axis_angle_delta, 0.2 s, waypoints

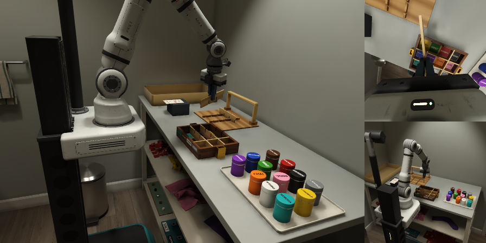R 502 6 208, 7 15 -99, 44 -89 -10, 4. Base. Camera -27 -955 497, 35 87 -36, 93 -36 4

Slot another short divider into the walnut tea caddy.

position: -3.2 -3.3 -3.2; rotation: 0.18 0.09 -0.98 10.2; gripper: 0.0
base: 0.0 0.0 0.0
